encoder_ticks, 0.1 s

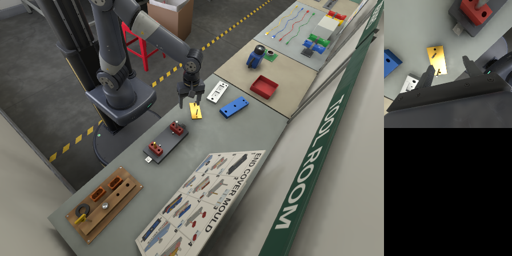R joints -23 18 98 -5 62 59, 420 131 74, 7 -6 -100, -56 -83 1, 72. Torso joints 356. Base. Camera 711 -314 721, -26 46 -85, 78 62 9
1790,2247,3160,1988,2755,2721,72,356,0,0,2048

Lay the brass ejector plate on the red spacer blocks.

1783,2298,3095,2032,2793,2783,72,356,0,0,2048
